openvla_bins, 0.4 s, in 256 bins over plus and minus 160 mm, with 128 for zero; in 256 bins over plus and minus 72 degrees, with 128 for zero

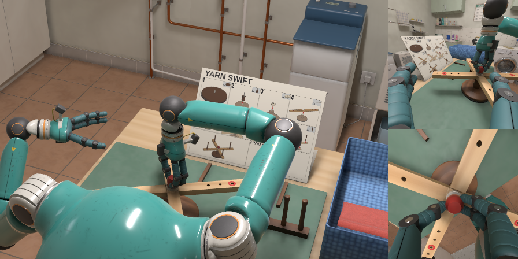R -64 141 1686, -3 83 56, 55 48 -68, 21, tips 0 -19 144, 12 20 146, -12 19 146. L -272 4 1732, 99 2 13, 9 57 -82, 126, tips 0 75 145, 12 -74 147, -12 -74 147. Base. Camera 1225, 2 -82 -57

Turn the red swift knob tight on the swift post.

130 128 128 126 198 176 12 128 128 128 128 128 128 128 128 128 128 128 128 128 128 128 255 128 128 128 128 128 128 128 128 128 128 128 128
